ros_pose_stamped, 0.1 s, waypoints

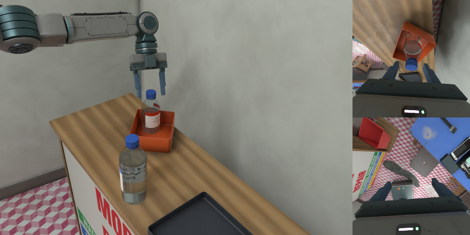R 725 -239 219, 0 0 -100, 0 -100 0, 110. L 493 769 153, 24 -43 -87, 87 50 -1, 66. Camera 741 -41 667, -16 80 -58, 97 23 5
right_pose: {position: {x: 0.7254, y: -0.2387, z: 0.2189}, orientation: {x: 1.000, y: 0.000, z: 0.000, w: 0.001}}
right_gripper: {position: 0.1100}
left_pose: {position: {x: 0.4929, y: 0.7693, z: 0.1530}, orientation: {x: 0.483, y: 0.838, z: -0.131, w: 0.220}}
left_gripper: {position: 0.0655}

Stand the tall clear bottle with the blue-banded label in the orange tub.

right_pose: {position: {x: 0.7251, y: -0.2390, z: 0.2188}, orientation: {x: 1.000, y: 0.000, z: 0.000, w: 0.001}}
left_pose: {position: {x: 0.4876, y: 0.7720, z: 0.1790}, orientation: {x: 0.485, y: 0.835, z: -0.131, w: 0.224}}
